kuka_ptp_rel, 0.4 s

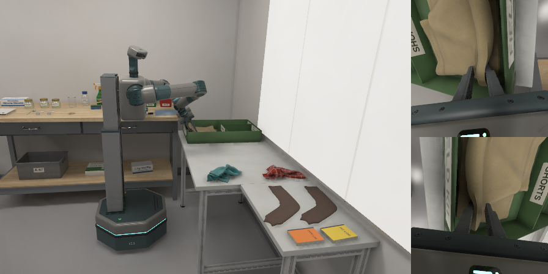R joints 98 -5 -120 114 58 -76 40, 521 92 844, 50 -1 -87, 87 -3 50, 28. L joints 81 61 -106 137 39 -72 -6, 527 285 843, 50 -2 -87, -87 3 -50, 28. Torso joints 685. Base. Camera 130 -2110 1536, 21 93 -31, 98 -20 4

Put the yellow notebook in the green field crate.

R: PTP_REL {A1 2.01, A2 0.32, A3 1.47, A4 1.78, A5 2.68, A6 0.23, A7 0.17}
L: PTP_REL {A1 2.14, A2 0.50, A3 0.73, A4 2.05, A5 3.66, A6 -2.04, A7 -0.48}
